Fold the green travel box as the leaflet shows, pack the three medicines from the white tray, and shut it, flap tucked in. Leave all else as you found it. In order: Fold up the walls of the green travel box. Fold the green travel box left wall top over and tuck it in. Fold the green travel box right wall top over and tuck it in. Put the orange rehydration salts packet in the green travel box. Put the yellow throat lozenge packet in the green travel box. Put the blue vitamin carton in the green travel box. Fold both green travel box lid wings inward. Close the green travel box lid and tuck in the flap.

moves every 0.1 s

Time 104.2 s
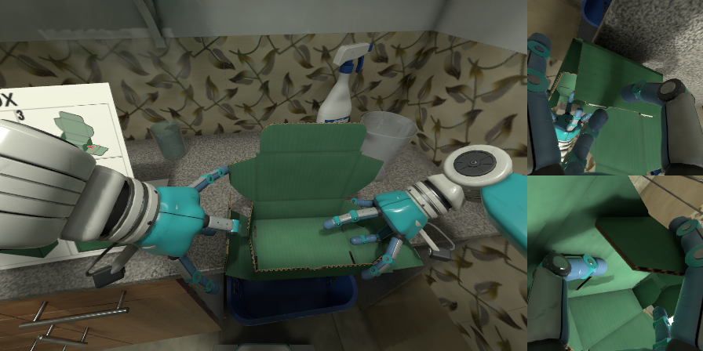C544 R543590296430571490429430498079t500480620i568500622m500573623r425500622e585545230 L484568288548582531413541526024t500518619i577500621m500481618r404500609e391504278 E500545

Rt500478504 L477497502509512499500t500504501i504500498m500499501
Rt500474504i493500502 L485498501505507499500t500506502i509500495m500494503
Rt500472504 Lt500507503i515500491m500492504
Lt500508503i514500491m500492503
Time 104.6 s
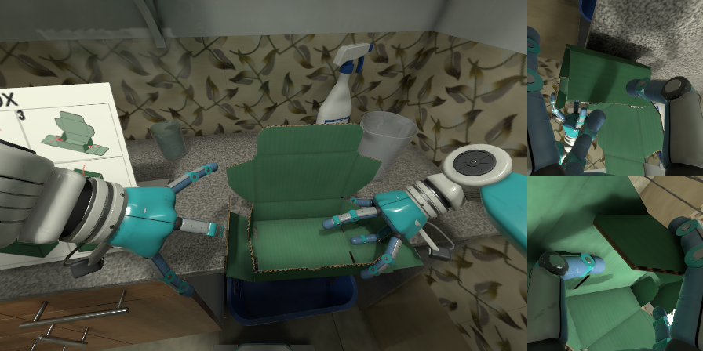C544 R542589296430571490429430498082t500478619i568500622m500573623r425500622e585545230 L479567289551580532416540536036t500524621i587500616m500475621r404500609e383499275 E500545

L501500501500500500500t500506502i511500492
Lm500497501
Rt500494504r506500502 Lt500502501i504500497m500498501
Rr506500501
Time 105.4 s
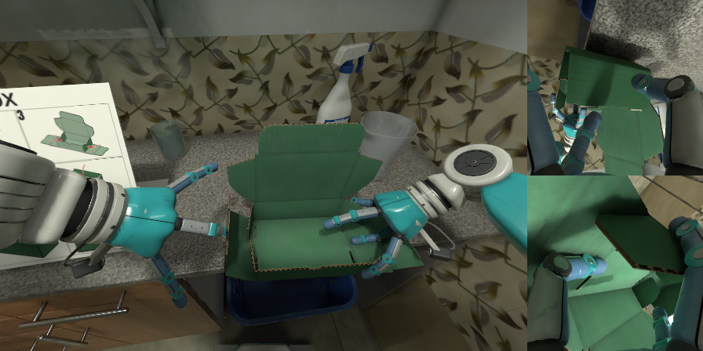C544 R543590296431571490428430498079t500480620i568500622m500573623r427500621e585545230 L479568289552580532416540536046t500530623i596500609m500471623r404500609e383500275 E500545

Rt500478503r504500501
hold
hold
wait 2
Rt500493504r510500502
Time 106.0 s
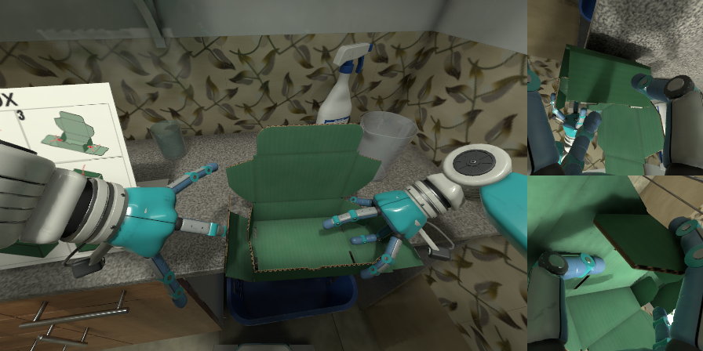C544 R542590296430571490429430498081t500478619i568500622m500573623r427500621e585545230 L479568289552580532416540536046t500530623i596500609m500470623r404500609e383500275 E500545

Rt500491505r513500503
Rt500489506
Rt500485506i491500502r511500503
Rt500481506r510500503
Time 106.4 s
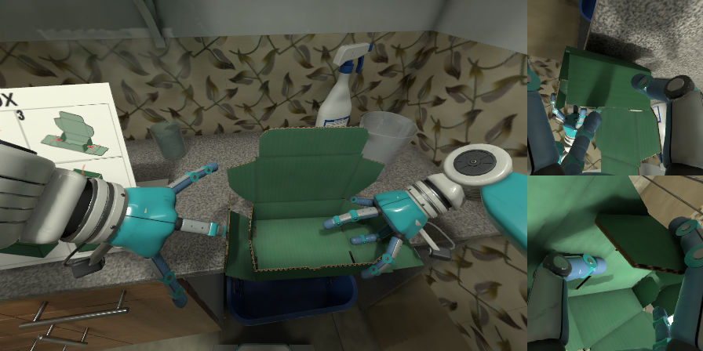C544 R543590296430571490429430498080t500480620i568500622m500573623r429500621e585545230 L479568289552580532416540536046t500530623i596500609m500470623r404500609e383500275 E500545

Rt500478505
Rt500475504
hold
hold
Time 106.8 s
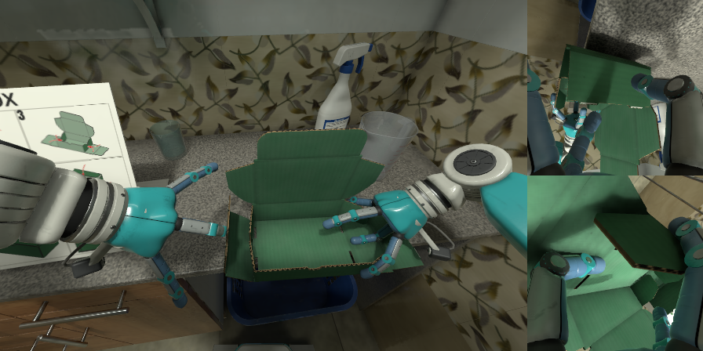C544 R542589296430571490429430498081t500478620i568500622m500573623r429500621e585545230 L479568289552580532416540536046t500530623i596500609m500470623r404500609e383500275 E500545

hold
L496505496
L492512492500499500500
L494516494500499498500
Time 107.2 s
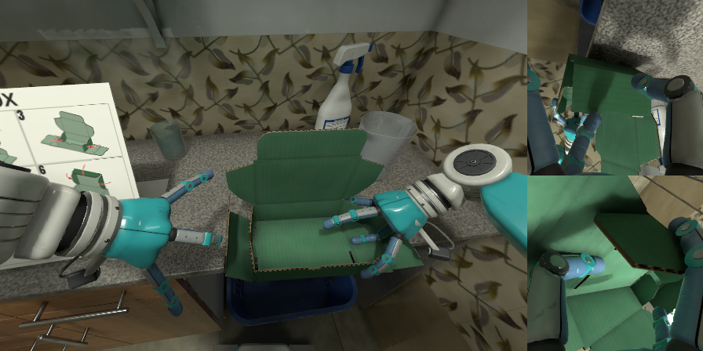C544 R542589296430571490429430498081t500478620i568500622m500573623r429500621e585545230 L477571286552579532416541535046t500530623i596500609m500470623r404500609e382501273 E500545

L499516498500500497500
L506513500499500498500
L513509501498499498500
L518505501497497498500
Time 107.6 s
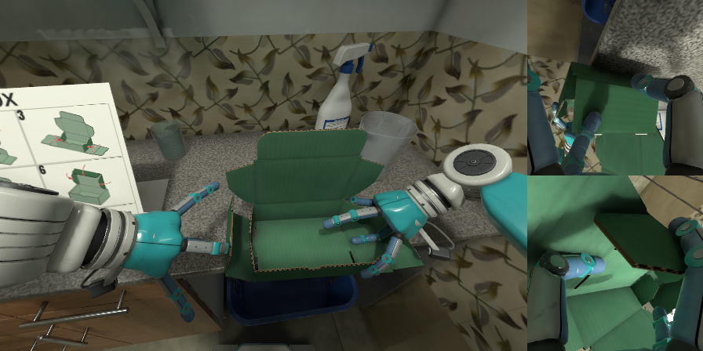C544 R542589296430571490429430498081t500478620i568500622m500573623r429500621e585545230 L480577286554578531417544534046t500530623i596500609m500470623r404500609e383506270 E500545

L520502501496497498500
L520501501496497498500
L520501502497497498500
L522502500497497498500r501500501
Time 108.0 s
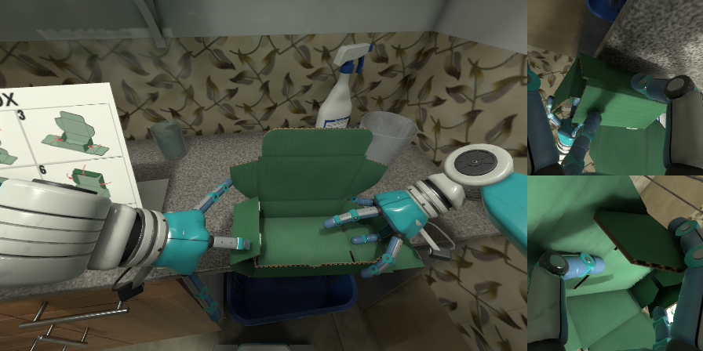C544 R543589297430571491429430498082t500478620i567500622m500573623r429500621e585545230 L488577287555577531417549526046t500530623i596500609m500470623r399500603e390511272 E500545

L525502499497498500500m500500501r503500503e522509508
L525502500498498502500m500500501r504500504e525508510
Rt500495504 L521502501499496504500r504500504e525509508
Rt500494504 L516503500499494507500
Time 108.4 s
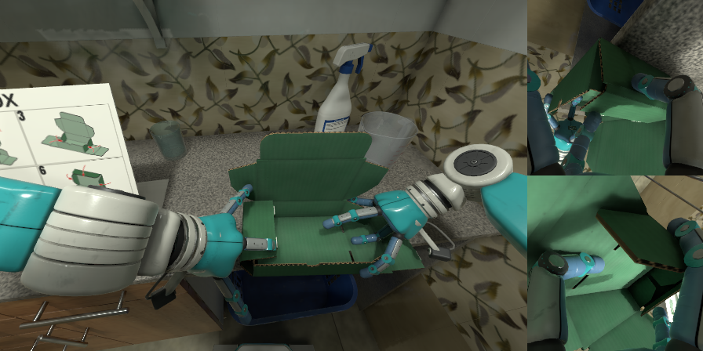C544 R543590296430571491429430498082t500477620i567500622m500573623r429500621e585545230 L497579286552579532415548520047t500530623i596500609m500470624r402500607e399516274 E500545

Rt500493504 L511503500499492510500
Rt500489505 L507503500500491513500
Rt500486505 L505503499500490515500
Rt500482504 L504503499500488514500
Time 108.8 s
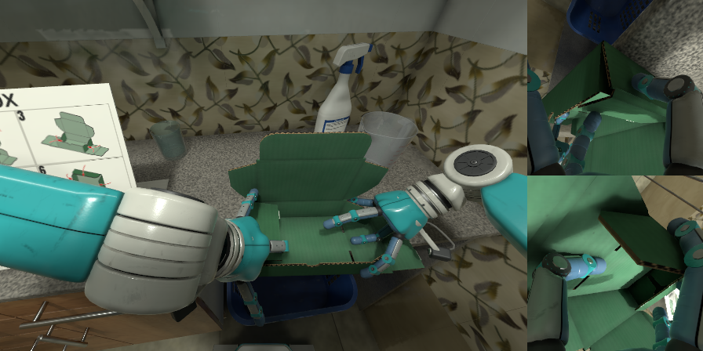C544 R543590296430571491429430498080t500479620i567500622m500573623r430500621e585545230 L500581286529588538404529506047t500530623i596500609m500470624r404500609e412520276 E500545

L504503500501488514500m500500499
L503503499501487513500
L502503499501486512500
L500506500499486509500
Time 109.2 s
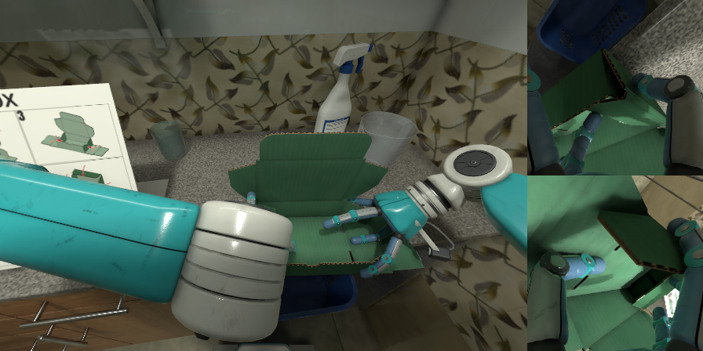C544 R543590296430571491429430498081t500478620i567500622m500573623r430500621e585545230 L500582286504590543402511486046t500530623i596500609m500470623r404500609e425524275 E500545

L499509501498486504500
L495512502495488500500
L492515504493491498500
L493510504495495498500m500502501
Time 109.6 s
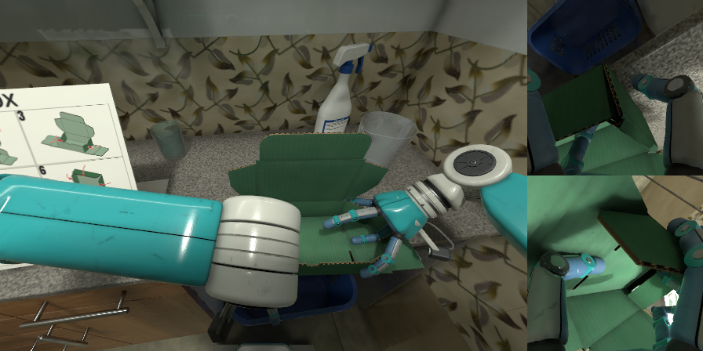C544 R543590296430571491429430498081t500478620i567500622m500573623r430500621e585545230 L498588287498593536405509470048t500530623i596500609m500468623r404500609e428527272 E500545

L497503502
hold
Lm500504500
hold
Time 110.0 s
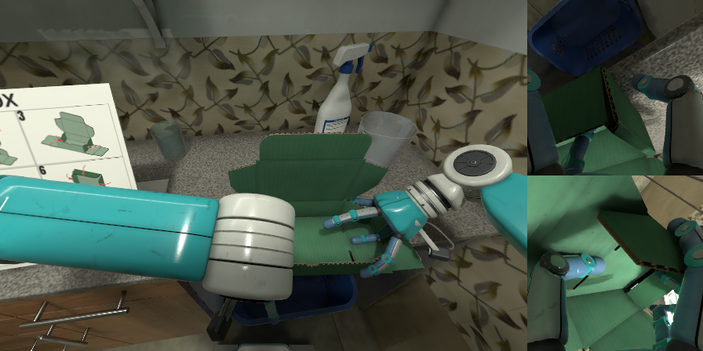C544 R542590297430571491429430498081t500478620i567500622m500573623r430500621e585545230 L498588287498593535405509470047t500530623i596500609m500469624r404500609e427528271 E500545

L500500502t500493500m500502500
L500500504498500501500m500504499
L501499505497501501500t500494498i499500501m500511497r501500501
L501499505497502501500i498500501r503500502
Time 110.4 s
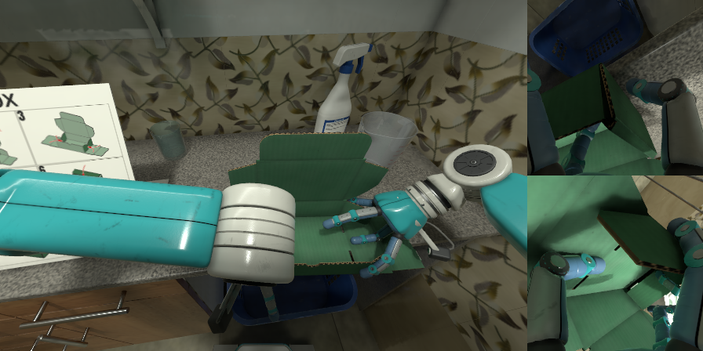C544 R542590296430571491429430498081t500478620i567500622m500573623r430500621e584545230 L498588288497594533405508471037t500523622i596500609m500472623r404500609e427527272 E500545

L500499505497502502500t500496498i498500502m500512497r503500503
L500499505497502502500t500497499r503500503
L500500505497502502500i497500502r502500502
L500503503498500502500t500498500i498500501m500507498r501500501
